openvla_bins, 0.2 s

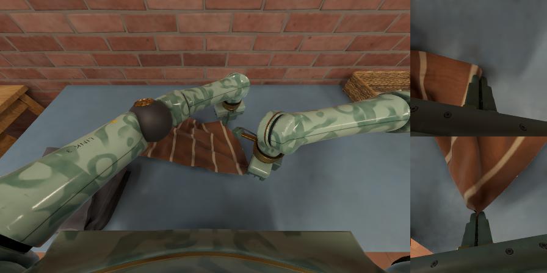R 153 108 445, 1 57 82, 46 -74 50, 2. L 92 -63 624, -3 48 88, 97 -20 14, 3. Base. Head 0 56. Camera 497, 0 -56 -83

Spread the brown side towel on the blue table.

126 120 121 128 128 128 0 122 117 111 130 123 120 0 128 128 128 128 128
